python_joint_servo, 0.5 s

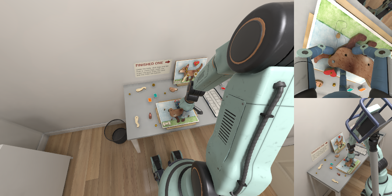R joints 19 19 129 8 23 -114, 323 -119 27, 0 0 -100, 2 100 0, 50, tips 0 -33 135, 29 16 134, -28 16 134. Torso joints 228. Base. Camera 46 195 665, 57 -12 -81, -21 -98 0
arm.servo_j([0.325, 0.331, 2.258, 0.132, 0.394, -1.994])
arm.gripper.move(0.050)
arm.move_thumb(0.000, -0.033, 0.135)
arm.move_index(0.029, 0.016, 0.134)
arm.move_middle(-0.028, 0.016, 0.134)
torso.move(0.228)
base.move(0.000, 0.000, 0.000)

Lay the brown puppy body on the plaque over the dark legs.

arm.servo_j([0.321, 0.334, 2.250, 0.129, 0.398, -1.988])
arm.gripper.move(0.051)
arm.move_thumb(0.000, -0.034, 0.134)
arm.move_index(0.029, 0.017, 0.135)
arm.move_middle(-0.029, 0.016, 0.135)
